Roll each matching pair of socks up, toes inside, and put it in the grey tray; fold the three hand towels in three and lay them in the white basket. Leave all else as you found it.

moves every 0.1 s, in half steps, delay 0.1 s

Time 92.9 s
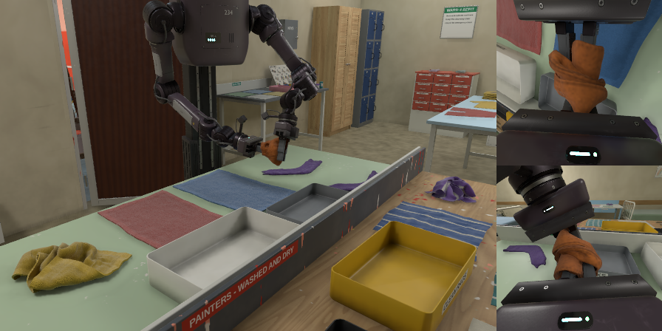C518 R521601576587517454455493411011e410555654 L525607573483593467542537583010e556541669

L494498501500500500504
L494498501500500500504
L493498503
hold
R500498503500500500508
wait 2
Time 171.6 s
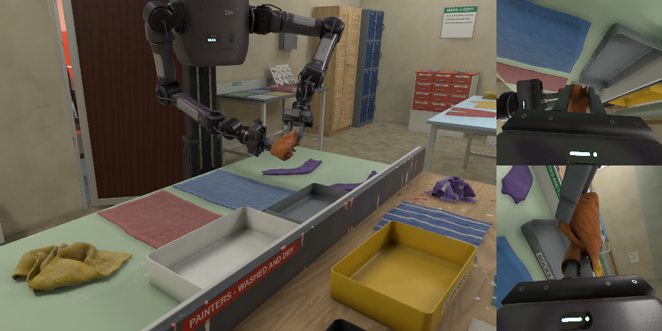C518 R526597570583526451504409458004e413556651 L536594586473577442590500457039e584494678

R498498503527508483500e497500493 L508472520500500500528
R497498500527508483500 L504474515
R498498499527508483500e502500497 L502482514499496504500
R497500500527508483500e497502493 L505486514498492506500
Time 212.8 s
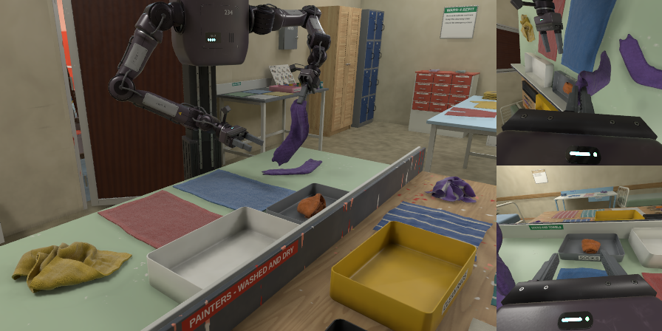C518 R504596583583527451450500414080e378547609 L545565629463578450538562569004e569478732

L450506521500504507500
L468504514
L484502505499502502500
hold
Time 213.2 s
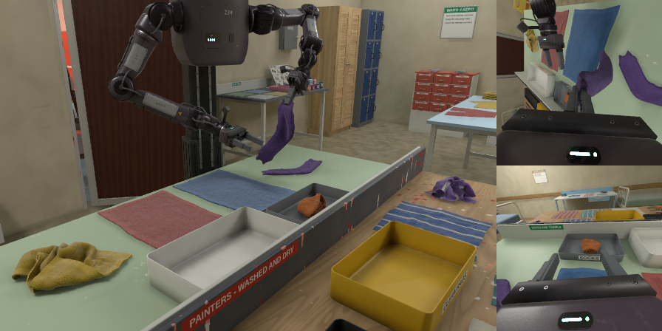C518 R504596583583527451450500414080e378547609 L535567633458576451537564568004e567477733

hold
hold
L496498502
hold
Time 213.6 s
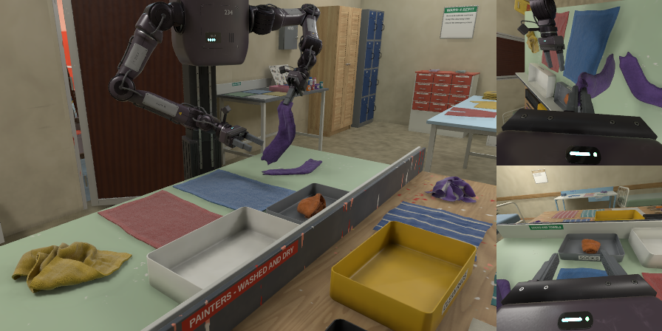C518 R504596583583527451450500414080e378547609 L534567633457576451537564567004e567477733

hold
hold
hold
hold
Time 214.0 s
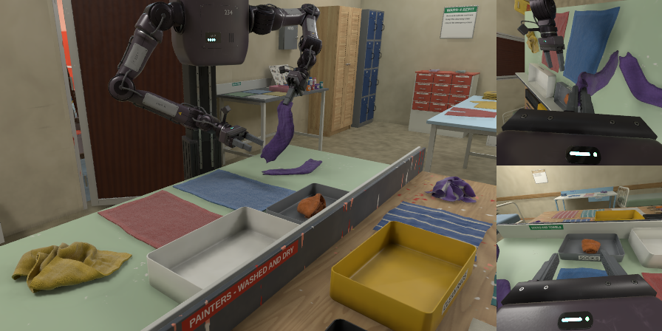C518 R504596583583527451450500414080e378547609 L534567634457576451537564567004e567477733

L497498500
hold
hold
hold
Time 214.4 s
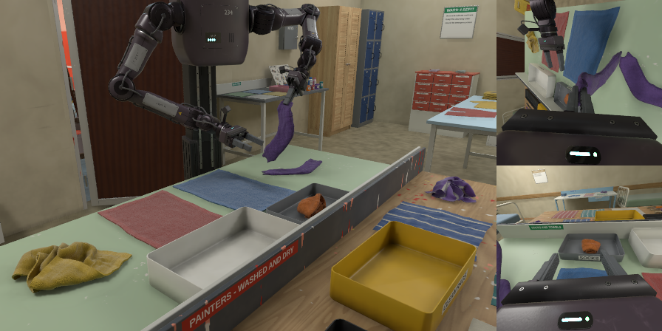C518 R504596583583527451450500414080e378547609 L534567633457576451537564567004e567477733

hold
hold
hold
hold
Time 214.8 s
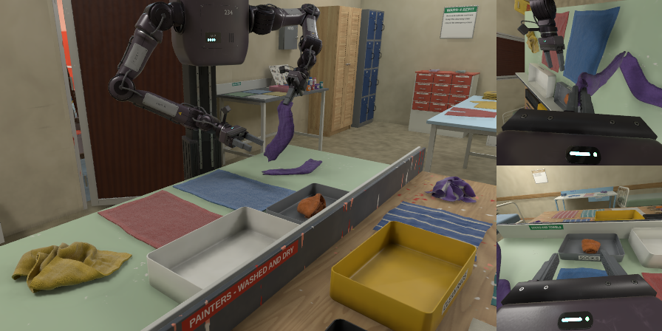C518 R504596583583527451450500414080e378547609 L534567633457576451537564567004e567477733

hold
hold
hold
hold
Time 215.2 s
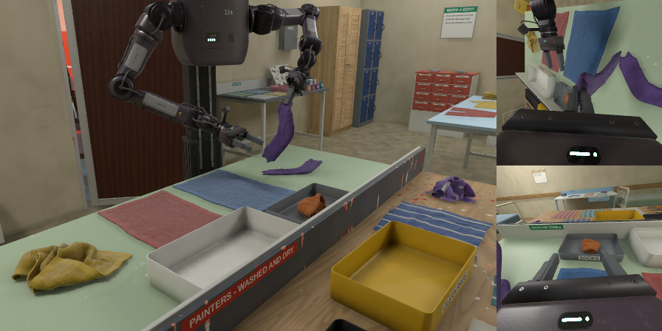C518 R504596583583527451450500414080e378547609 L534567633457576451537564567004e567477733

hold
hold
hold
hold
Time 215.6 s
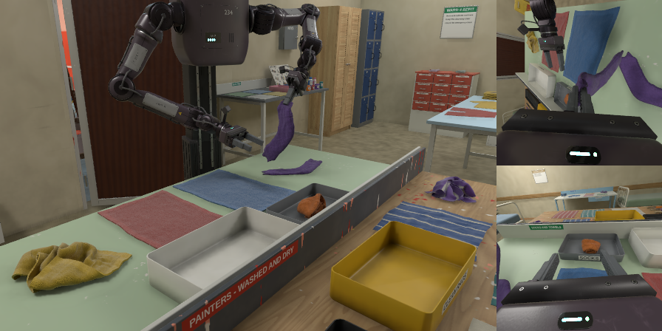C518 R504596583583527451450500414080e378547609 L534567633457576451537564567004e567477733

hold
hold
hold
hold
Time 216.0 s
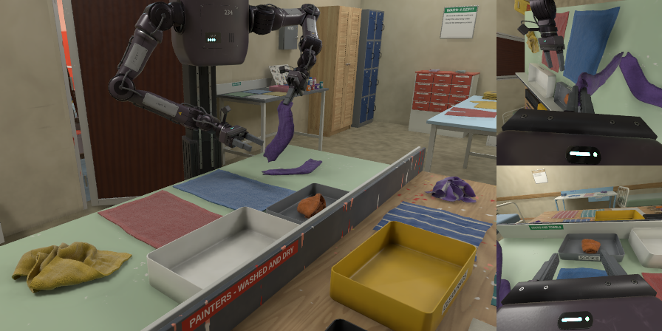C518 R504596583583527451450500414080e378547609 L534567633457576451537564567004e567477733

hold
hold
hold
hold
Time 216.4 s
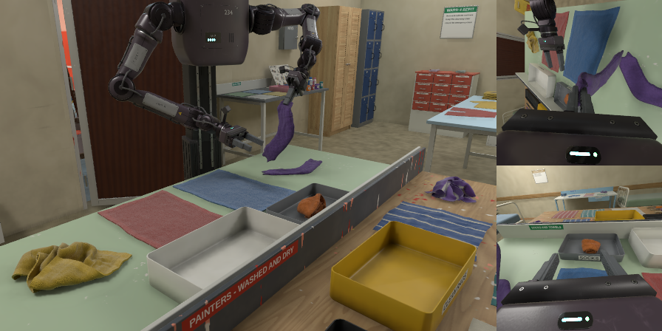C518 R504596583583527451450500414080e378547609 L534567633457576451537564567004e567477733

L495510504
L493526507
L492540511501500498500
L494552518502498497500
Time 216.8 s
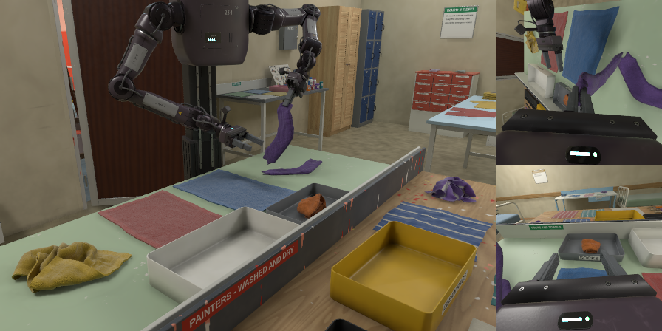C518 R504596583583527451450500414080e378547609 L534570634457576451537564567004e568477732

L505556524505500496500
L515554531505500496500
L521552535505500496500
L525550540506500495500
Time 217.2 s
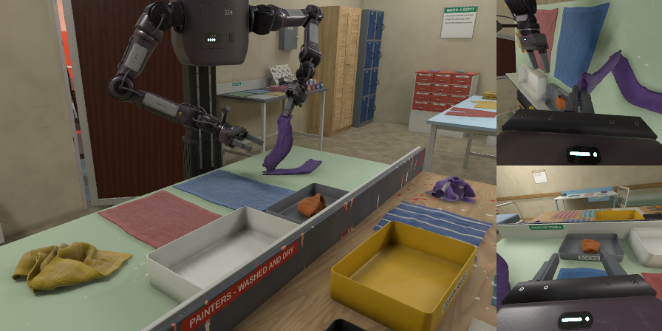C518 R504596583583527451450500414080e378547609 L535582639459578453538561569004e571479729

L528550540505498494500
L529550538504496491500
L531548535504496491500
L531548535505496489500
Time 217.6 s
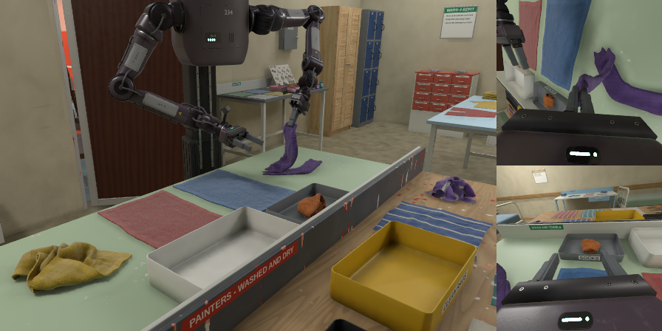C518 R504596583583527451450500414080e378547609 L542593647463582456540557572004e572480728

L533548536505496489500
L533548536503496490500
L534548535503496490500
L534548535504494491500
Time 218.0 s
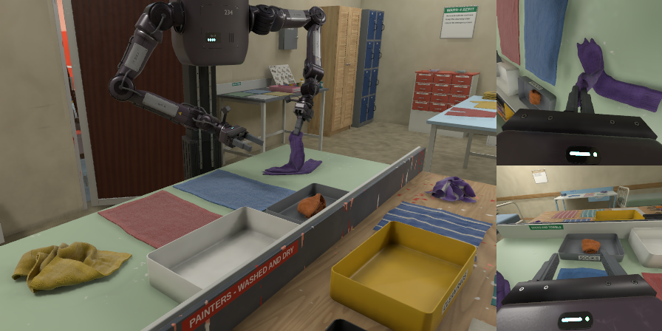C518 R504596583583527451450500414080e378547609 L549605655471586457542552575004e573481726

L534546535504496491500
L533546536506498492500
L532546538507498493500
L532546538506498495500
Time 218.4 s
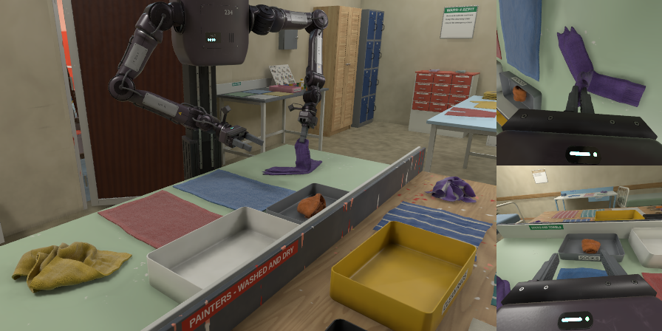C518 R504596583583527451450500414080e378547609 L558615662477589460543546578004e575485723

L533546536506500495500
L533548536508500496500
L533548536508500496500
L531546535508500496500
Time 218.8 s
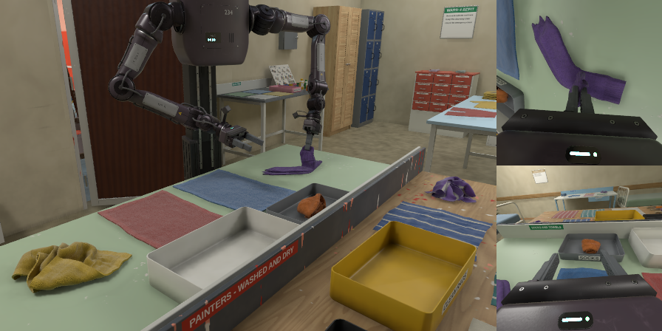C518 R504596583583527451450500414080e378547609 L565626670481591464544541580004e577490718

L531540532506500495500
L526536529505500496500
L519526521504500498500
L511516515504500498500
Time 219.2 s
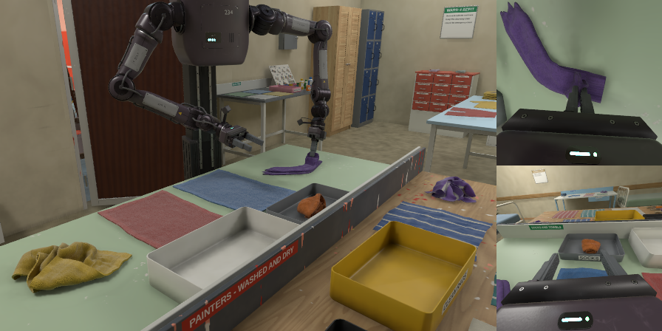C518 R504596583583527451450500414080e378547609 L573636677483593468545536582004e579496714

L504506508
hold
hold
hold
hold
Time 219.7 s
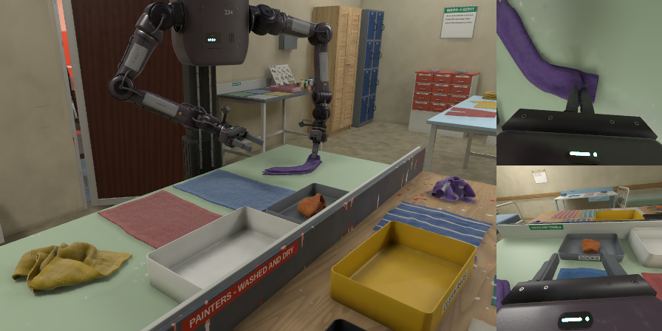C518 R504596583583527451450500414080e378547609 L574638679483594470545534583004e579498713

L498498499
hold
L498498499
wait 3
L496500499501500498500
L494502495
L491502491502500497500
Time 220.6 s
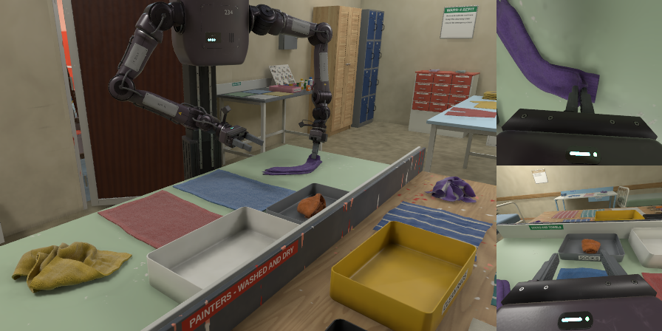C518 R504596583583527451450500414080e378547609 L574639679484594470545534583004e579498713

L490502493504500498500
L492502494504500498500
L494502495
hold
